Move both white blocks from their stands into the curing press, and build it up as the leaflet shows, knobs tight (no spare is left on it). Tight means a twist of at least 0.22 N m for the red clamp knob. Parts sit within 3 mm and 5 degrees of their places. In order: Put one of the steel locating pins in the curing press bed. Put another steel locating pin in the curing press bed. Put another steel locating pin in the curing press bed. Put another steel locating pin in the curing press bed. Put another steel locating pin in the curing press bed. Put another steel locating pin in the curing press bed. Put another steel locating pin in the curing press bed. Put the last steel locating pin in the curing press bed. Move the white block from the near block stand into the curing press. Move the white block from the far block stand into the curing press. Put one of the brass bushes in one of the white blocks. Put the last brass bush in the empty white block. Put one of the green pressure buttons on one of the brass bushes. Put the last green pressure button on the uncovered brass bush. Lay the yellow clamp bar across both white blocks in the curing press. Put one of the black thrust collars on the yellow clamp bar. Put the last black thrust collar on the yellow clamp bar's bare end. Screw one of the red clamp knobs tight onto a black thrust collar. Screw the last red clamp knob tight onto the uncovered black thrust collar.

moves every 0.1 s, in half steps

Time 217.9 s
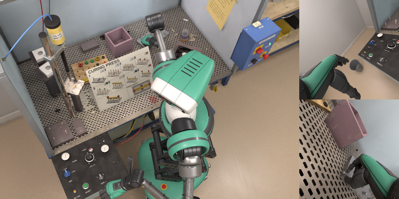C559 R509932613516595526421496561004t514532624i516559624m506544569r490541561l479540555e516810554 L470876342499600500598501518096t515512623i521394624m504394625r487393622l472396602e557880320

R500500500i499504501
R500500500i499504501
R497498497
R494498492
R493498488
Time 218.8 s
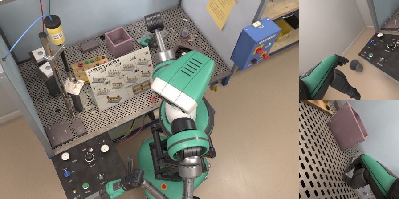C559 R507931610516595527421496561007t514532624i515562625m507544571r490541563l478540557e515809553 L470876342499600500598501518096t515512623i521394624m504394625r487393622l472396602e557880320

Rm500500502r500500502
Rr500500502
Rm500500502r500500502l500499501
R500500500
R500502500501498502500
R503504500503490500500l501500501
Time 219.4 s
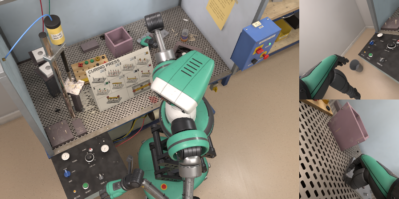C559 R507932610515595527420495560007t515531624i515562625m507544574r490541566l478539559e515809553 L470876342499600500598501518096t515512623i521394624m504394625r487393622l472396602e557880320

R504506499504486499500
R504508499506488498500
R503506500504492499500
hold
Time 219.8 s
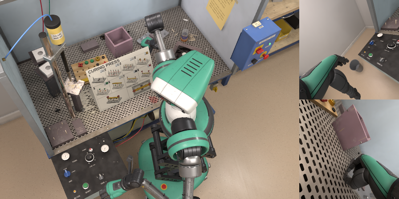C559 R508933610513594531416494553007t515531624i515562625m507544574r490541566l479539560e515811554 L470876342499600500598501518096t515512623i521394624m504394625r487393622l472396602e557880320

hold
hold
Rt500504500i500496500
hold
Rt500504500i500495500
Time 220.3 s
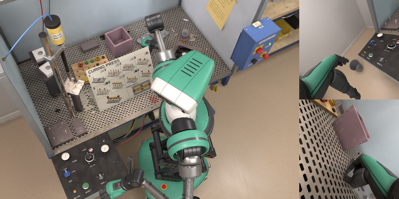C559 R508933610513594531416494553002t515534624i516559625m507544574r490541566l479539560e515811554 L470876342499600500598501518096t515512623i521394624m504394625r487393622l472396602e557880320

Rt500504500i500495500
Rt500499500i500495500
Rt500502499i500498499
Rt501507498i501494498m500500499r500500499l500500499
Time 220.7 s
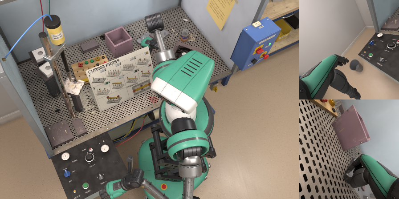C559 R507933610513594531416494553001t515534624i516556626m507544574r490541566l479539560e515811554 L470876342499600500598501518096t515512623i521394624m504394625r487393622l472396602e557880320

Rt502512496i502492496m500500497r500500497l500500497
Rt501511497
Ri501491497m500500497r500500497l501500497
Rt500506499i500494499m500500497r500500497
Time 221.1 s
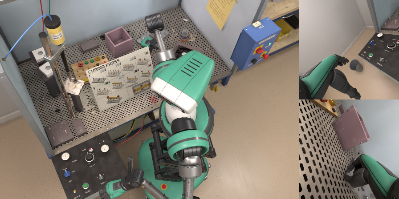C559 R508933610513594531416494553000t515537624i516556625m507544570r490541562l479539556e515811554 L470876342499600500598501518096t515512623i521394624m504394625r487393622l472396602e557880320

Rt500504499i500495499m500500497l500500498
Rm500500497r499501497l500501498
hold
R500498500l500501499
R500494500
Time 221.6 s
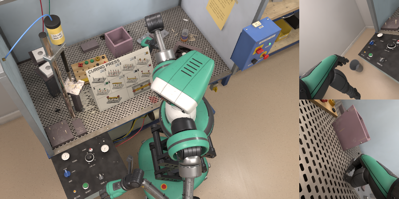C559 R507933610513594531416494553000t515536624i516556626m507544567r490541559l479541554e515811554 L470876342499600500598501518096t515512623i521394624m504394625r487393622l472396602e557880320

R502488499
R503486500498500501500
R504486502488502507500
R505486503479504515500
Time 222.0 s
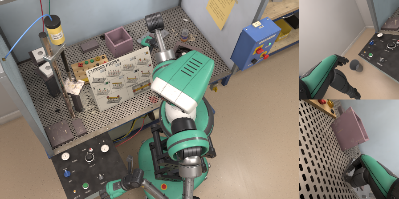C559 R508931610512595528416494554000t515536624i516556626m507544567r490541559l478541553e516809553 L470876342499600500598501518096t515512623i521394624m504394625r487393622l472396602e557880320

R507486505471506518500
R509488505470506520500
R509490508471506521500
R510490510472508520500
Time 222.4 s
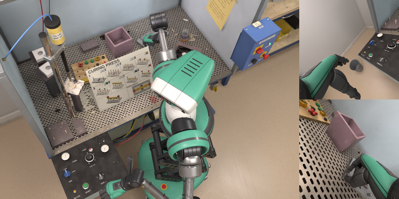C559 R509928610499600509419494558000t515536624i516556626m507544567r490541559l478541553e521809555 L470876342499600500598501518096t515512623i521394624m504394625r487393622l472396602e557880320

R510492510471508521500
R509492511472508523500
R509494511472506523500
R509494514474506521500
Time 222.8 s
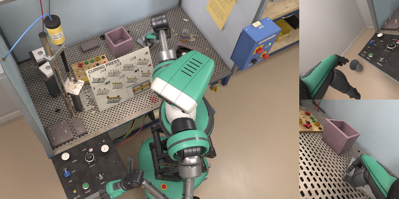C559 R510927611486599492423494563000t515536624i516556626m507544567r490541559l478541553e523814558 L470876342499600500598501518096t515512623i521394624m504394625r487393622l472396602e557880320

R509496514472506523500
R509498514473508524500
R510498515473508524500
R508500517476506525500
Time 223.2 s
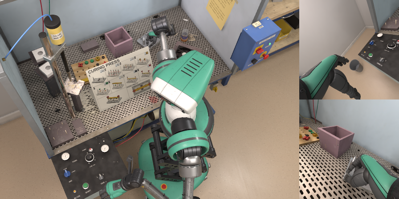C559 R511926614468591473427495568000t515536624i516556626m507544567r490541559l478541553e525824561 L470876342499600500598501518096t515512623i521394624m504394625r487393622l472396602e557880320

R507500515476506525500
R506502513476506525500t501506498i501494498
R505502516475508526500t501505498i501495498
R504502515476506525500t501506498i501494498
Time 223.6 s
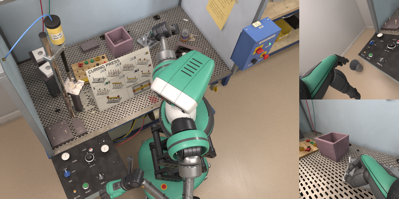C559 R512926617452578459431494572000t515536624i516556625m507544567r490541559l478541553e528839563 L470876342499600500598501518096t515512623i521394624m504394625r487393622l472396602e557880320

R502502509485504517500t501507498i501493498m500500499
R500500503495502507500t501509498i501492497m500500498r500501498l500500499
Rt501507498i501493497m500500497l500501498
R500500497t501505499i501496499m500500499r500501499l500500499
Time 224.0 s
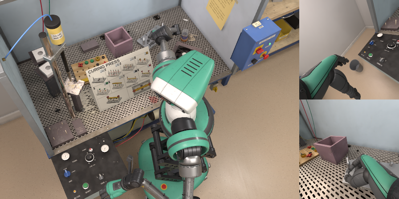C559 R512926618446571455432494573000t515536624i516556625m507544565r490542557l478541552e529845563 L470876342499600500598501518096t515512623i521394624m504394625r487393622l472396602e557880320

Rr500500501l501500501
R500500500m500500502
Rt501504499i501494498
R501502502
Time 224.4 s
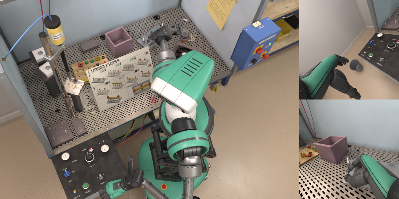C559 R512926617446571455432494573000t515536624i516557626m507544566r490542558l479541553e529845563 L470876342499600500598501518096t515512623i521394624m504394625r487393622l472396602e557880320

R503506500i500495498r500500501l500499501
R504508499i500496499m500500501
R506508501498500501500r500499501
R504506502497500503500
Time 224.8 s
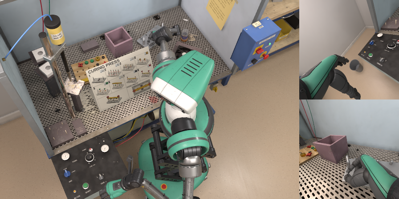C559 R512927617446571455432494573000t515536624i516557626m507544567r490542559l478540554e529847563 L470876342499600500598501518096t515512623i521394624m504394625r487393622l472396602e557880320

R501506502
R501504502
R503502503
R504500505
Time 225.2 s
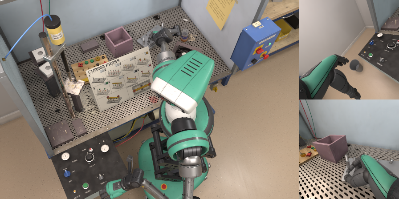C559 R513928618445570454432495573000t515536624i516557626m507544567r490541560l478540554e530850562 L470876342499600500598501518096t515512623i521394624m504394625r487393622l472396602e557880320

R505500506
R505500506
R504500505
R503500503
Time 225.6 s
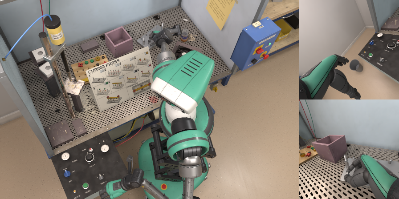C559 R514928619445570454432495573000t516536624i516557626m507544567r490541560l478540554e531852562 L470876342499600500598501518096t515512623i521394624m504394625r487393622l472396602e557880320

hold
R501502502
hold
hold
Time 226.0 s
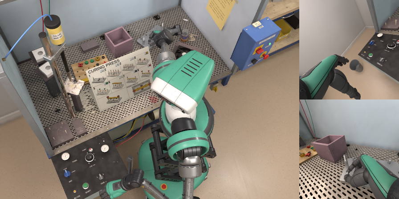C559 R514928619445570454432495573000t516536624i516557626m507544567r490541560l478540554e531852562 L470876342499600500598501518096t515512623i521394624m504394625r487393622l472396602e557880320

R501500502t499505499i501495498
R503502503i501494498
R504502505t499506498m500500499r500501499
R504502505i501494498l500501499
